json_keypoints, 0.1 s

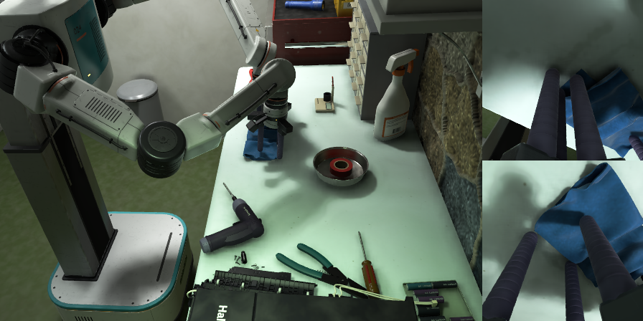R 631 -47 17, -8 0 -100, -100 -3 8, 61. L 600 110 14, 1 4 -100, 78 -62 -2, 18. Camera 690 -1130 808, -12 79 -61, 99 9 -7
{"right": {"points": [641.2, -46.4, 137.0, 671.6, -45.3, 14.1, 591.1, -47.7, 20.7]}, "left": {"points": [599.4, 105.6, 133.5, 614.9, 98.7, 13.3, 585.6, 122.1, 14.0]}}

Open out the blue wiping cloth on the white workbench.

{"right": {"points": [631.4, -46.3, 137.0, 661.5, -45.4, 14.0, 581.0, -47.7, 20.8]}, "left": {"points": [598.8, 105.8, 130.6, 614.0, 99.0, 10.3, 584.6, 122.5, 11.1]}}
